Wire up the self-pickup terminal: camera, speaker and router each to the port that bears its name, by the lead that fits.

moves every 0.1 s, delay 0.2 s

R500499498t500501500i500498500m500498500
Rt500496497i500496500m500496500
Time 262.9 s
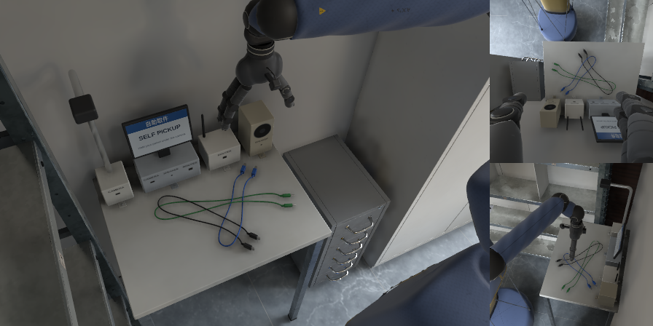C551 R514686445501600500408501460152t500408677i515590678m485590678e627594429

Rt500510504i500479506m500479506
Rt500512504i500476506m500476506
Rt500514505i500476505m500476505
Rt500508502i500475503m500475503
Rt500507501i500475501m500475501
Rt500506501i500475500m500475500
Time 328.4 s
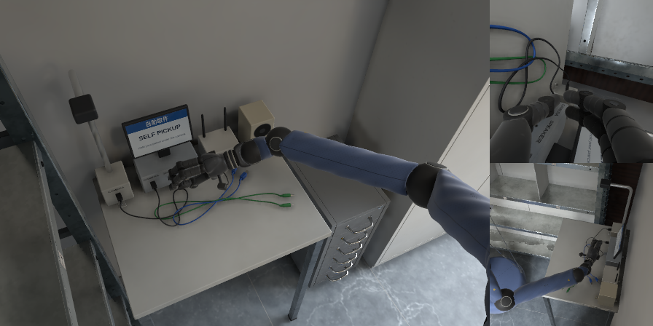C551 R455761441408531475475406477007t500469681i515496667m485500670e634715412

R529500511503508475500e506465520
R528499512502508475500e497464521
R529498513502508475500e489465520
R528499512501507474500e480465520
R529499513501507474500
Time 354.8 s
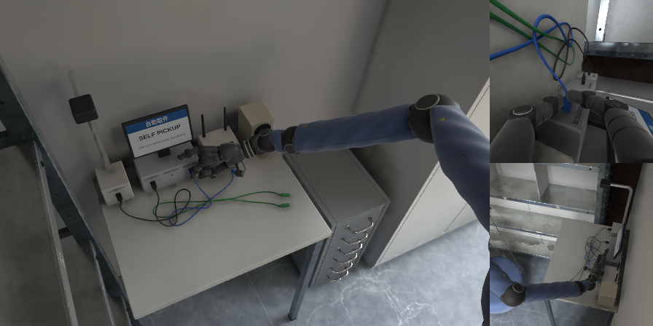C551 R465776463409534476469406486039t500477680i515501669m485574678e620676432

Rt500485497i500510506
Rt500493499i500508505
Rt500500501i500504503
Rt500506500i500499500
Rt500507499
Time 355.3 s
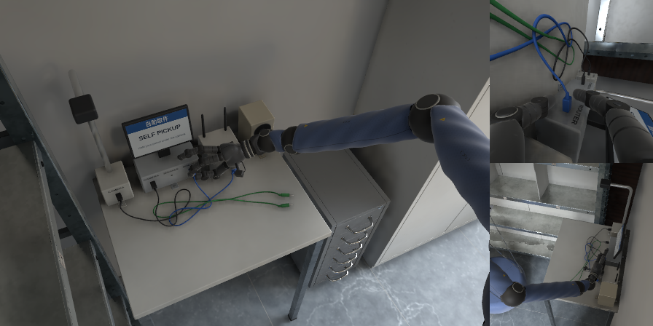C551 R465776463409534476469406485061t500460677i515513679m485574678e620676432

hold
hold
R511493499t500501500
R523487499t500501500
R528476496501500499500e527477505
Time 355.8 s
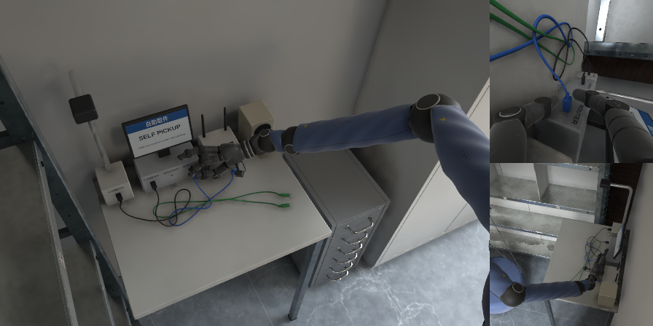C551 R467775463409534476469406485053t500467677i515511678m485574678e623675432

R525470492502500496500e525467507
R515477494505501488500e516461507
R504490497508502480500e496458508
R498497498510502476500
R498500499510502475500
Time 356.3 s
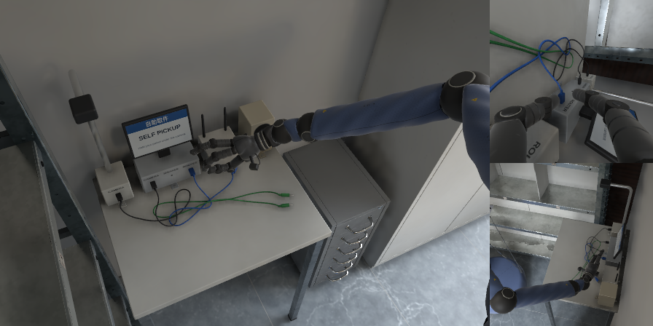C551 R478766461415550482453414480052t500468677i515511678m485574678e633656435

R499500500510503475500
R500501500510503475500e461470502
R499500500509503477500
R499501500508503480500
R498500500507503484500
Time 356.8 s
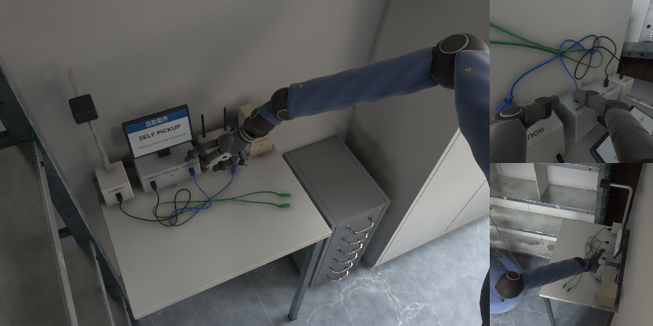C551 R479768462444583498421446470052t500468677i515511678m485574678e617636437

R499500499505502488500
R499499498503501493500
hold
hold
hold
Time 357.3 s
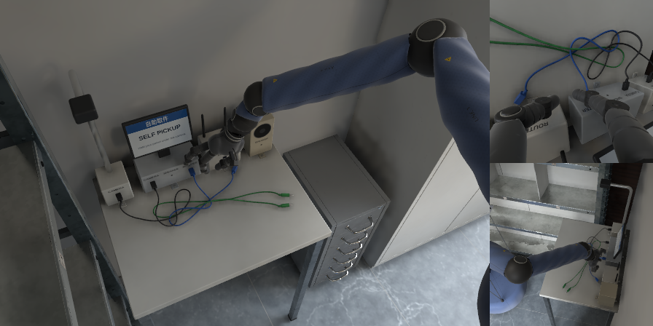C551 R479769463459591506412463469052t500468677i515511678m485574678e605629436

hold
R498499498
hold
hold
R500499499
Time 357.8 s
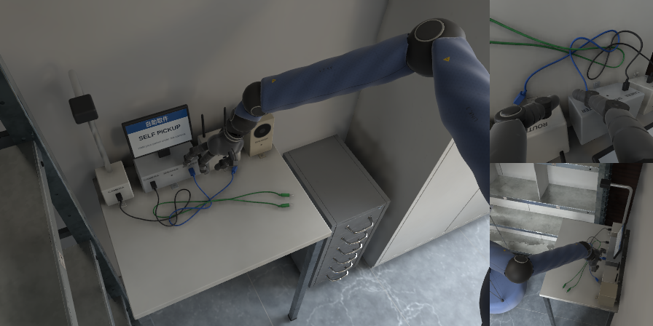C551 R478769463460591506412463469052t500468677i515511678m485574678e604629436

hold
Rt500486500i500490494m500489500
Rt500473500i500489493m500476502
Rt500474500i500490493m500476502
Ri500492494m500477500
Rm500477498
Ri500497497m500477497
